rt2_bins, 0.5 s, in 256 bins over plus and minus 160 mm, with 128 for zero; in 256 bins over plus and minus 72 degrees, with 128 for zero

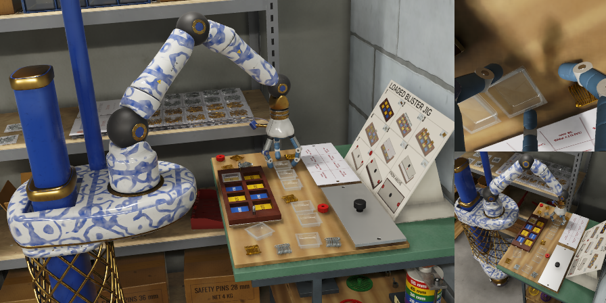R 515 190 32, -1 -1 -100, 87 49 -1, 70, tips 0 -42 147, 38 21 147, -37 22 147. Base. Camera 195 -1430 766, 8 92 -39, 99 -12 -6

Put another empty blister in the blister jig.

0 128 128 127 128 128 128 140 128 129 128 127 127 128 129 127 128 128 128 128
